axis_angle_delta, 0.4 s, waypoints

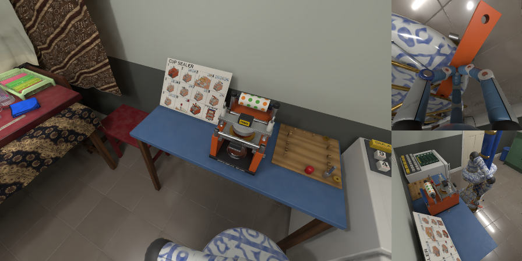R 86 222 287, -1 0 -100, 95 31 -1, 4, tips 0 -10 145, 10 6 145, -8 4 144. Base. Camera 16 176 1479, 66 21 -72, 31 -95 0

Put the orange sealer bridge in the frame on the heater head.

position: -0.4 0.8 1.5; rotation: -0.99 0.06 0.16 0.1; gripper: 0.0; thumb: 0.0 1.0 -0.5; index: -1.4 -0.9 -0.8; middle: 1.1 -0.6 -0.7
